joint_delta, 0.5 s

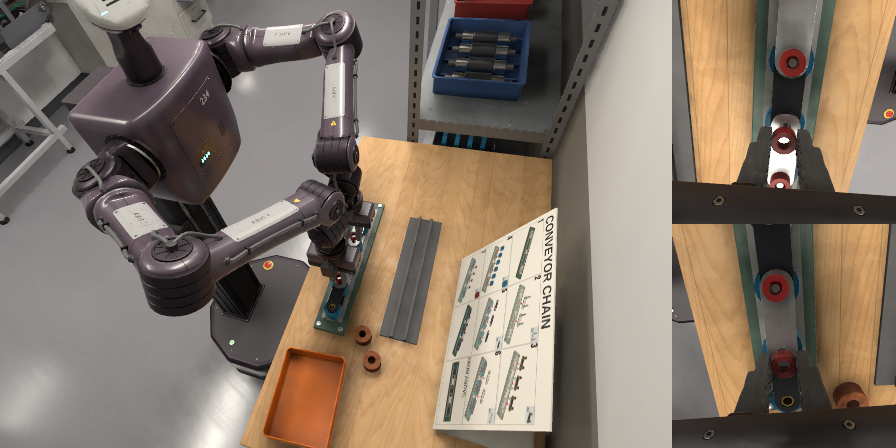R joints 102 32 -116 105 -69 5 71, 452 -128 87, 0 0 -100, 100 1 0, 21. L joints 99 10 -111 92 -70 7 83, 451 -2 88, 0 0 -100, -100 -1 0, 21. Torso joints 799. Base. Camera 692 -545 944, -28 53 -80, 94 31 -12

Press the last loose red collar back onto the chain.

R494500497499505493499479 L494498497496504496498479 B500500500
